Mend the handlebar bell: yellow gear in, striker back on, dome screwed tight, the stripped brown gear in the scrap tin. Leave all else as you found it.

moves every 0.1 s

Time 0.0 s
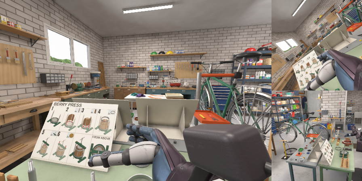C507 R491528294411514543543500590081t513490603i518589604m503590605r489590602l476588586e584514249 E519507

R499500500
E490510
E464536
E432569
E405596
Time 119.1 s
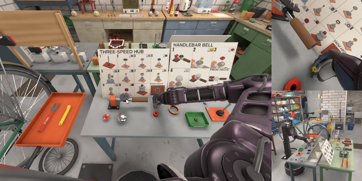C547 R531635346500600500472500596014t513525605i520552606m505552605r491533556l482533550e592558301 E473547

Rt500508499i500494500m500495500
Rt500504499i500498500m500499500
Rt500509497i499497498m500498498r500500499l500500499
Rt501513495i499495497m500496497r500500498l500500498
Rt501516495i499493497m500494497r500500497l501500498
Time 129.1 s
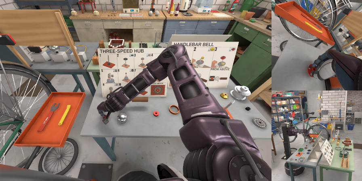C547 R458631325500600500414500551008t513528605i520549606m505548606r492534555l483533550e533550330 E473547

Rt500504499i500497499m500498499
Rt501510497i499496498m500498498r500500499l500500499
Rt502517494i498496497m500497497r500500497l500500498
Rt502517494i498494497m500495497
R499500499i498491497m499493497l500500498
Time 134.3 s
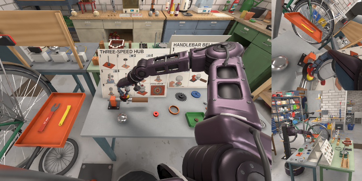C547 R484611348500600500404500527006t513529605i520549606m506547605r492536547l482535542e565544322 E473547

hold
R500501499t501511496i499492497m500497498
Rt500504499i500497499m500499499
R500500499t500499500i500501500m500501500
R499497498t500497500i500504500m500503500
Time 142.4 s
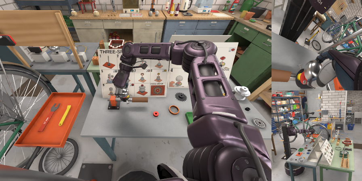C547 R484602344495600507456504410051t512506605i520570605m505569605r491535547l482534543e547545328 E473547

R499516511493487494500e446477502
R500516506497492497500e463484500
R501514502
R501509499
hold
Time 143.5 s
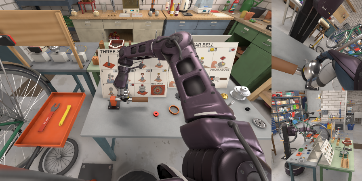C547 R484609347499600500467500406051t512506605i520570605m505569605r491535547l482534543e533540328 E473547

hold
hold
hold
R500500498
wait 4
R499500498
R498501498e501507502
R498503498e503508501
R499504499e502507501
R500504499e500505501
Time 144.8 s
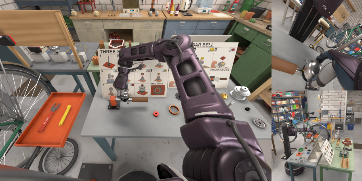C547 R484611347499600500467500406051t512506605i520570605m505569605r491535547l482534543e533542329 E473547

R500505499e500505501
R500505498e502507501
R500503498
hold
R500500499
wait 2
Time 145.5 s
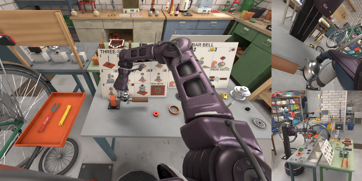C547 R484612347499600500467500406051t512506605i520570605m505569605r491535547l482534543e534544329 E473547

R500500499500511499500t501521498i500490500r500501500e512504500
R500500499500525499500t501522497m499489498
R500501499500540500500t502522497m499488498e543509497
R500500499500550500500i499489499l500501499e553512493
R500500499500556501500
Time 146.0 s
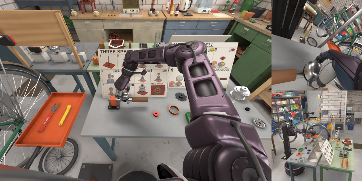C547 R484613347500600501430501429051t511506604i520570606m505569605r491536547l482535543e547547328 E473547

R500500499500558501500
R500500499501555500500
R500500499500552500500
R500500498500544500500e507469492
R500499498500534501500
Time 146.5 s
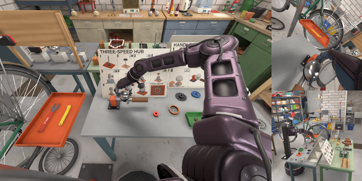C547 R484613347501600500400501508051t512507604i520570605m505570605r491536547l481535542e560539323 E473547

R500500498500527500500e488468496
R500500497500524500500e491477497
R500500496500524499500e502499499
R499500496499533499500e515529502
R500500498500546500500t506521498e516543504
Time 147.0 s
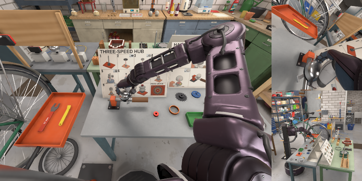C547 R484612347501600500413501549051t509507604i520570605m504570605r491536547l481535542e560534322 E473547

R500499499501556500500
R500499498501559500500
R499499497501559500500e461502513
R498499497500558500500e448485511
R498499497500558499500e435469506
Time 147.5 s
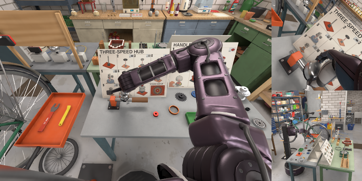C547 R484613347499600499487501599051t513507604i520571605m504570605r491536547l481535542e549542326 E473547

R498499497500558499500e430463499
R499498497500558498500e430463492
R499498497500558499500e432468486
R499498498500558499500e436473481
R498497498500558499500e447486483
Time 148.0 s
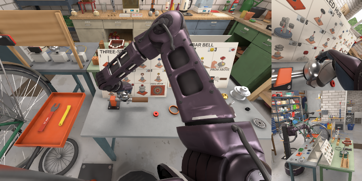C547 R484613347500600499573501568051t514507605i520571605m504570605r491536547l481535542e518526323 E473547

R497497498500542500500
R498498499500521500500t501521498
hold
R498498498
hold
Rt501513499i499493500m500492499
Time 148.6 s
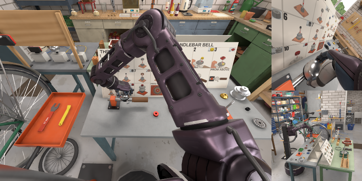C547 R484612347500600499593500537051t513507605i520571605m504570605r491536547l481535542e511526321 E473547

R498498498500499500500t500502500i500499500m500499500
R498498498500496500500t500498500i500502500m500502500
R498498499500492500500t500496500i500503500m500503500
R499498499500482500500t500493500i500506500m500508500r500499501l500499501
R499499499500465500500i500506500m501508500l501498502e511486497
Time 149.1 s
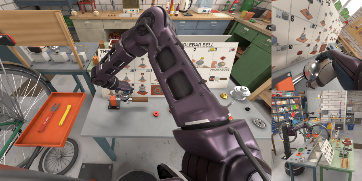C547 R484612347500600499586500551062t513502605i520576606m504577606r491535547l481535543e512525321 E473547

R500500499500451500500t500497500m501506499r500498505l500499503
R500500498500442500500i500501500m501501500r500499504l501499505e539494506
R500500497500441500500m500499500e555508513
R500500498500441501500r500501503e571524516
R500500499500441501500r500501503e578535512
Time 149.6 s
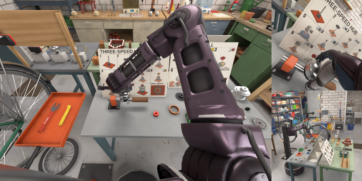C547 R484612347501600499509501600067t513500605i520579606m505579606r492534553l482533548e531524324 E473547

R500499499500442501500r500500502l500500501e580542505
R500499499500442500500r500500502l500500501e574542497
R500500500500441500500l500500501e561538492
R501500500500444501500r500499501l500500501
R501500501500453501500
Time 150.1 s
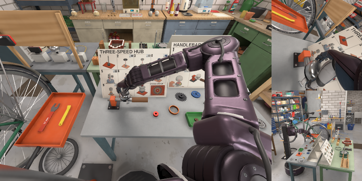C547 R483612346501600500424501565066t513500605i520579606m505579606r492534555l482533549e560541323 E473547

R500500500500462501500
R499500500500466501500e502494498
R499500501500467501500e504510500
R500499501500466501500e507525501
R500499500500465500500e506534502
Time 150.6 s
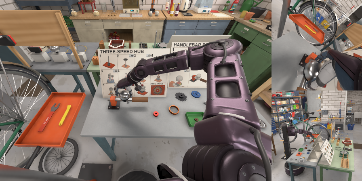C547 R484612347501600500401501514066t513500605i520579606m505579606r492534555l482533550e563542322 E473547

R500500499500461500500
R500500498500452500500
R499500498500444501500
R498500498500441501500
R498500499500445501500e456508512
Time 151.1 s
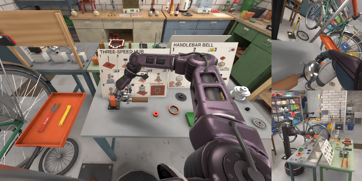C547 R484613347499600500422500437066t513500605i520579606m505579606r492534555l482533550e555555326 E473547

R499500498500454500500e459497509
R499500498501462499500
R499500498501467499500
R500499499501476499500e462463501
hold
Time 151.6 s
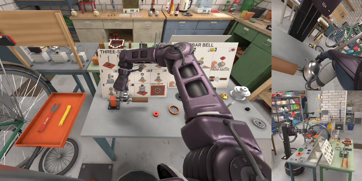C547 R484613347499600500467500406066t513500605i520579606m505579606r492534555l482533550e536548329 E473547

hold
R501500499
hold
Rt500504500i500496500m500496500
R499500499
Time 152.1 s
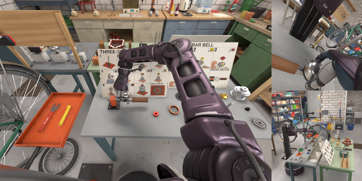C547 R484613347500600500467500406063t513502605i520577606m505577606r492534555l482533550e534545329 E473547

R500500499500501500500i500496500m500495500
R501500500t499503500i500496500m500495500
R501500500500502500500t499504500i500496500m500495500
R500500499500502500500i500496500m500495500
R500500499500503500500t500503500i500501500m500500499
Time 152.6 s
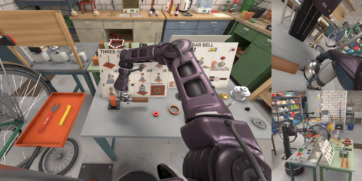C547 R484613347500600500465500406054t512506605i520573606m505572606r492534555l482533550e535545329 E473547

R500499499500504500500t500501500i499500500m500499500
R500499499500507500500t501509500i499496500m500495499r500500499l501500499
R499499499501515500500t502517499i499490500m500490499r500500497l501500498e518503499
R500500499501527500500t502521498i499489500m500488498e530505498
R500500499500543500500i499490499m500489498l500500498e545509495
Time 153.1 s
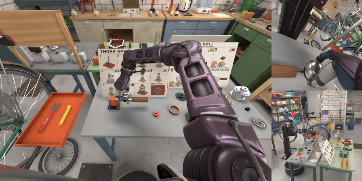C547 R484613347500600501442501419051t512508605i520572606m505572605r492534553l482533548e541546329 E473547

R500500499500555500500t501521497i499489499m500488498r500500498l500500498e554507490
R500499499500562500500r500500498
R500499499501560500500r500500498l500500498
R500499499500549501500
R499499499500538501500r500500498l500501498e507472493
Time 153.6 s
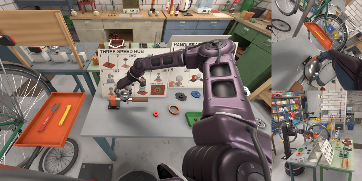C547 R484613347500600500400500495051t512508605i520572605m505571605r492533550l482533545e560543324 E473547

R499500499500531501500
R500499499500529500500e486462496
R500499499500527500500r500501498l500501499e489472496
R500500498500524499500e496488498
R500500498500523500500
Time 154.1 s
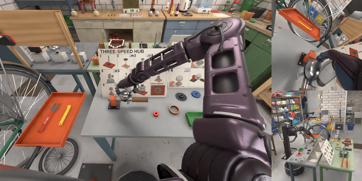C547 R484613347501600500407501538051t512508605i520571605m505571605r492534548l482535543e557530322 E473547

R500499499500523500500
R500499499500524500500
R500500499500530499500r500501499l500500499
R500500499500544500500
R500499499500557500500e478513510
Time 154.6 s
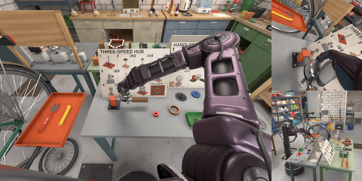C547 R484613347501600500440501580051t512508605i520572605m505571605r492535547l481535542e559538323 E473547

R500499499501563500500
R499499499500564500500e447494511
R499500499500564499500e435479506
R500499499500564499500e427467498
R500499499500563498500e426466490
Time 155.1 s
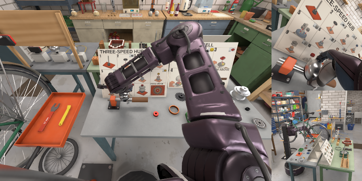C547 R484613347500600499538501592051t512507605i520571605m505571605r492535547l481535542e535533327 E473547

R500499499500564499500e430471484
R501499499500564499500e436479481
R500499499500554500500e454492486
R499499499500532500500
hold
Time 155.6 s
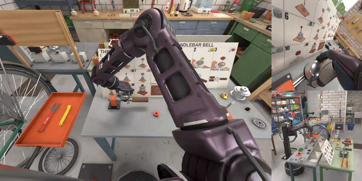C547 R484613347500600499593501537051t512507605i520571605m505570605r492535547l481535542e511525321 E473547

hold
hold
R500499499500499500500t501512499i500495500m500494499
R500499499500497500500t500501500i500499500m500499500
R500499499500493500500t500498500i500502500m500502500
R499499499500487500500t500496500i500504500m500504500
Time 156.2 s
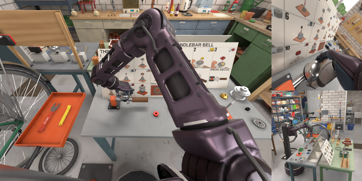C547 R484613347500600499591500540054t512505605i520572605m505571605r492535547l481535542e511525321 E473547

R499499499500471500500t500494500i500507500m500508500r500500501l500500501
R500499499501454500500i500506500r500499505l500499503
R500499498500444500500t500497500r500499504l501498505e532489503
R500499497500441500500m500501500l500499503e551504511
R499500498499441500500r500500502l501498503e569523517
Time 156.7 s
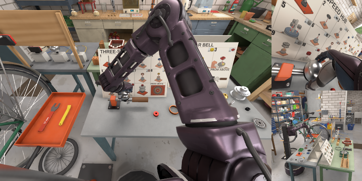C547 R484613347501600499543500590067t512499605i520579605m505579605r492534551l482533546e522522323 E473547

R499499499500441501500t501501500l501499502e578533514
R500499499500441501500r500500502l501499502e581541507
R500499499501441501500r500500502e577544499
R501499499501441501500l500500501e566542492
R501500500500443501500r500500502l500500501
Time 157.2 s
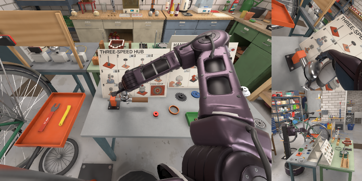C547 R484613347502600500450501586066t513500605i520579605m505579605r492534554l482532549e556540325 E473547

R501500500500450501500
R499499500500459501500e509494495
R499499500500465501500
R499499501500466501500e501504500
R500499502500466500500e504516501
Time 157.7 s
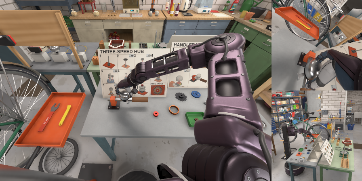C547 R484613347501600500406501534066t513500605i520579605m505579605r492534555l482532550e563539322 E473547

R500500500500465500500
R500500499500463500500
R499499498500455500500
R499499498500447500500
R498499498500441501500e464518513
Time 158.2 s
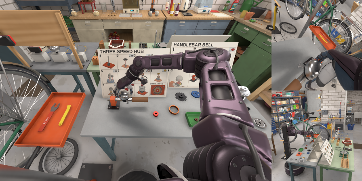C547 R484612347501600501406501467066t513500605i520579605m505579605r492534555l482532550e559551325 E473547

R498500498499443501500
R498499498500451500500e458503510
R499500498500461499500
R500500498501466499500
R500500499500473499500e458467502
